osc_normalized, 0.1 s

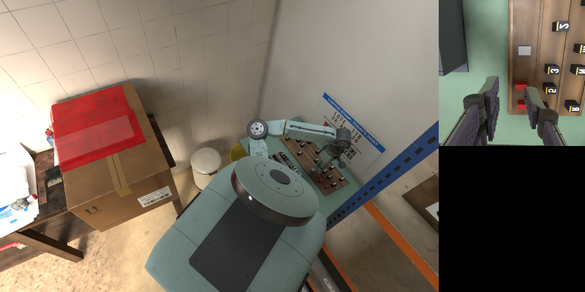R 623 -93 129, -1 1 -100, 91 -42 -1, 30. Base. Camera -184 -56 1209, 45 35 -82, 62 -79 0

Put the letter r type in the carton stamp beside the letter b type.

[0.091, -0.133, -0.045, 0.000, 0.000, 0.000, 0.51, 0.000, 0.000, 0.000]
